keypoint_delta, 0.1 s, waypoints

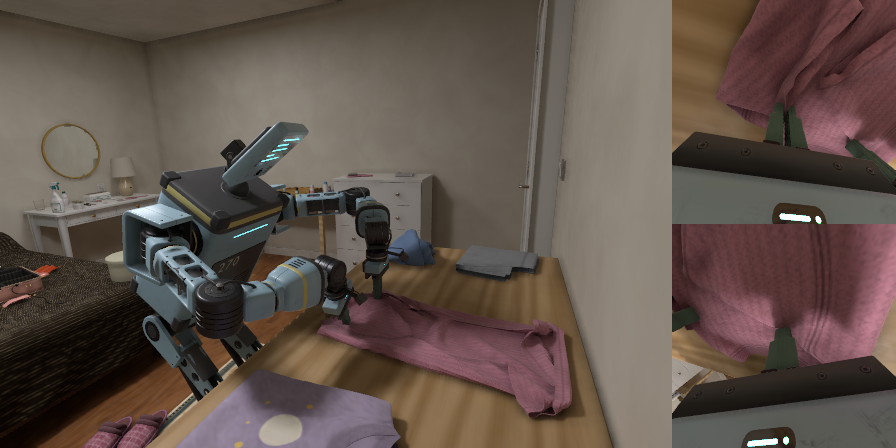R 7 535 1001, 19 90 38, -38 43 -82, 0. L 114 511 1115, 1 100 0, -39 0 -92, 5. Base. Camera 1333, -1 24 97, 100 4 0

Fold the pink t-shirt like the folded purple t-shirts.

R501504501498502498498501498 L516494518499499497503499505 B500500500
